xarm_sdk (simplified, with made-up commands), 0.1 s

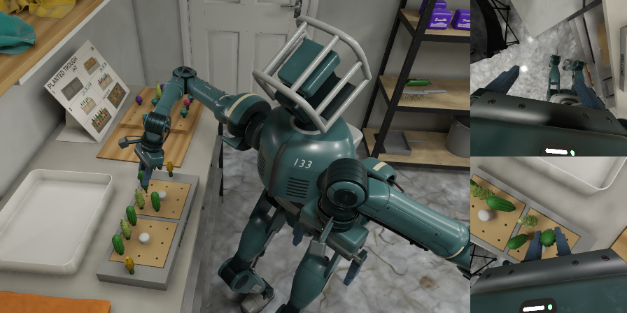R 346 -378 126, 34 -7 -94, -18 -98 1, 25. L 319 260 352, 0 0 -100, 0 -100 0, 110. Base. Camera 727 416 960, -54 -53 -66, -71 70 2
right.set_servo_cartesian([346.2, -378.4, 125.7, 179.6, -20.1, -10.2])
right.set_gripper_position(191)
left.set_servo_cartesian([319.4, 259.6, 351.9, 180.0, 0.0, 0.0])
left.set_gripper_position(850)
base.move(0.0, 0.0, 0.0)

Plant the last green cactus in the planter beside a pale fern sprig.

right.set_servo_cartesian([346.1, -379.5, 116.4, 180.1, -20.0, -10.3])
right.set_gripper_position(0)
left.set_servo_cartesian([319.6, 259.5, 352.1, 180.0, 0.0, 0.0])
base.move(0.1, 0.0, 0.0)
